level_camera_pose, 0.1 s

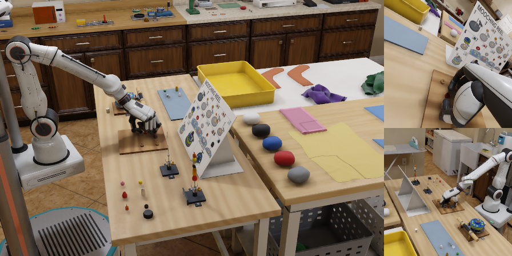R -241 991 1766, 1 100 0, 99 -1 -14, 15, tips 25 41 154, 25 93 156, 9 62 105, -14 57 94, -30 56 85. Base. Camera 999, -1 48 88, 100 2 0
R440748692501600500599499486015t500500500i500500500m500500500r500500500l500500500 B500500500

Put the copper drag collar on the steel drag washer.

R439748692500600500599500486009t500505500i500496501
